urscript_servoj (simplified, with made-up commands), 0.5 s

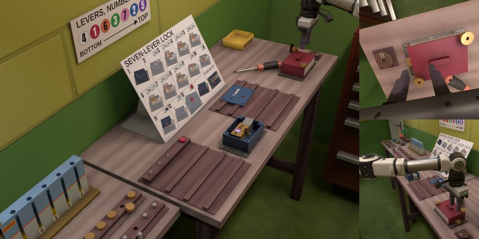R joints 69 95 -93 52 -83 91 -24, 731 -464 85, 0 1 -100, -11 99 1, 38. Torso joints 660. Base. Camera 107 1068 882, 52 -61 -59, -78 -63 -4
servoj([1.2116, 1.6621, -1.6237, 0.9038, -1.4554, 1.5918, -0.4165])
rq_move(167)
set_torso([0.660])
set_base([0.000, 0.000, 0.0000])

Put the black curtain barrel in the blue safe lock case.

servoj([1.2122, 1.6624, -1.6236, 0.9058, -1.4557, 1.5913, -0.4143])
set_base([0.039, -0.034, 0.0000])
